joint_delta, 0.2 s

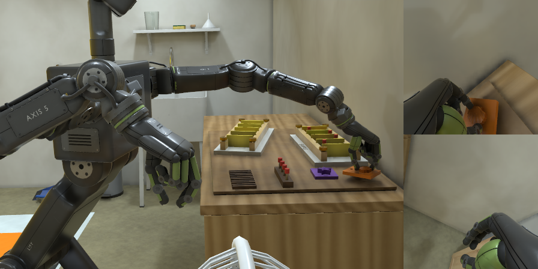R joints 141 105 -116 117 84 -80 10, 371 -456 186, 0 0 -100, 100 9 0, 14, tips 15 32 124, 24 61 126, 7 62 125, -10 40 66, -21 39 60. L joints 94 26 -112 50 80 -47 45, 714 254 57, 0 0 -100, -98 -18 0, 14, tips 15 -26 124, 15 -67 125, 6 -44 68, -10 -40 60, -21 -40 55. Torso joints 407. Base. Camera 624 -1144 445, -27 94 -21, 96 27 -3

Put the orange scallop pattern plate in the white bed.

Rt500500500i501500500m500500500r500500499l500500500 L507500504502503491496486t501489497i501510498m500500497r500499497l500499498 B500500500
